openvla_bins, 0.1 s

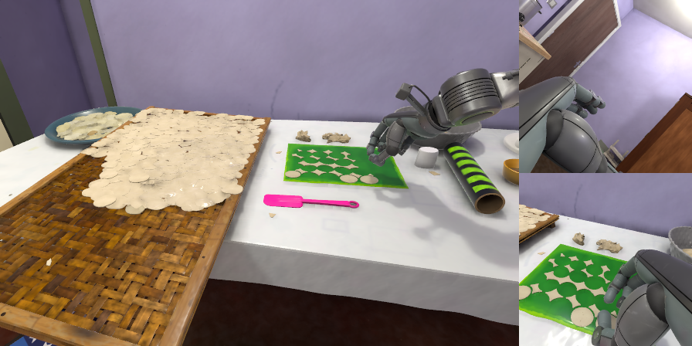R 262 -33 722, -44 74 52, 15 -51 85, 4, tips 21 40 128, 22 71 129, 7 52 89, -12 48 79, -25 46 71. L -167 338 -178, -77 -31 56, 62 -16 77, 114, tips 18 13 147, 25 -124 148, 5 -124 149, -15 -125 145, -33 -123 122. Camera 412, -1 -86 -51

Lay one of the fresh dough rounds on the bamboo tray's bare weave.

128 128 129 128 128 126 9 128 128 128 128 128 128 128 128 128 128 128 128 128 128 128 128 128 128 128 128 128 255 128 128 128 128 128 128 128 128 128 128 128 128 128 128 128
